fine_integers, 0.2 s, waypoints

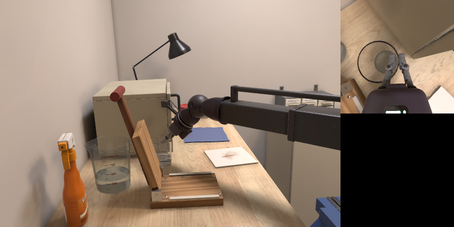R 750 -662 77, 59 -39 -71, -56 -83 0, 6. Camera 722 331 434, 0 -97 -25, -100 1 -5
74973,-66223,7654,25982,-7907,10771,625

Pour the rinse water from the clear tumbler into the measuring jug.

74959,-66258,7600,25961,-7865,10704,0
